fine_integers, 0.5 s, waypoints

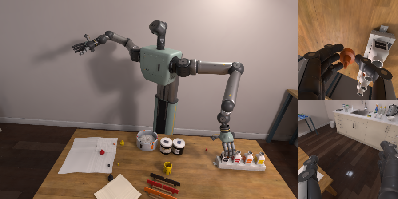R 436 -558 609, 92 -22 -34, -22 -97 3, 126, tips 0 -75 145, 23 74 147, 0 74 147, -23 74 147. L 229 717 175, 16 40 -91, -75 -55 -37, 30, tips 0 23 145, 23 -19 146, 0 -25 147, -23 -17 146. Base. Camera 1212 829 1007, -69 -54 -49, -64 77 5
43616,-55764,60882,24379,-2467,17131,12610,0,-7530,14509,2303,7364,14674,0,7364,14674,-2303,7364,14674,22877,71727,17533,-24405,11620,417,3033,0,2262,14521,2303,-1855,14556,0,-2540,14693,-2303,-1707,14568,0,0,0

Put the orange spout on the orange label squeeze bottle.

43590,-55745,60905,24374,-2473,17134,12610,0,-7528,14510,2303,7360,14675,0,7360,14675,-2303,7360,14675,12259,79542,17515,-27999,9505,304,1533,0,1604,14310,2303,-1739,14561,0,-1615,14469,-2303,-1592,14573,-8,-6,-1
